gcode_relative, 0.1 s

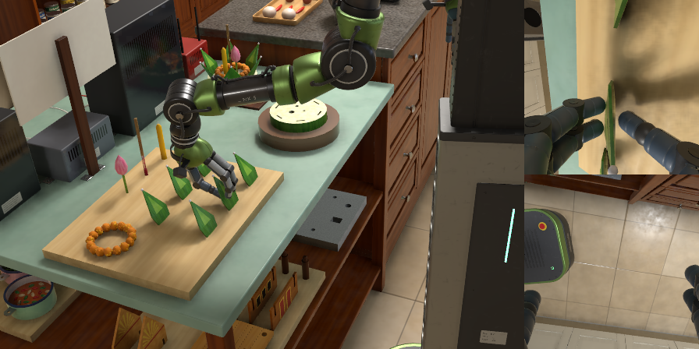R 563 71 188, 0 0 -100, 100 0 0, 126, tips 0 -75 146, 12 74 147, -12 74 147. L 63 566 56, 1 -52 -86, 21 84 -50, 12, tips 0 15 144, 12 -14 146, -12 -14 146. Base. Camera -1114 174 896, 81 21 -55, 20 -98 -7

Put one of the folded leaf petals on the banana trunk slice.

T2 G91 G1 X0.0 Y0.0 Z0.0 A0.0 B0.0 C0.0 S6.0
T2 M100 (index) 0.0 1.5 -0.1
T2 M100 (middle) 0.0 1.4 -0.1
